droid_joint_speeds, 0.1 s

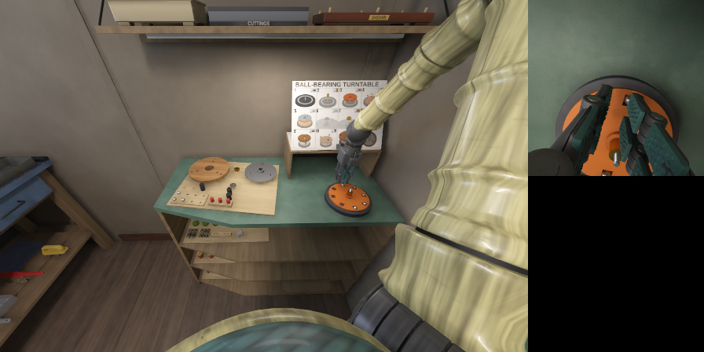R joints 158 33 -32 110 -21 -35 2, 536 -656 82, 1 1 -100, -45 -89 -1, 21. Torso joints 634. Camera 126 -41 614, 69 -36 -63, -46 -89 0

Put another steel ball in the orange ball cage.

[-0.06, -0.22, 0.28, 0.20, 0.02, 0.07, 0.33, 0.81, 0.003]
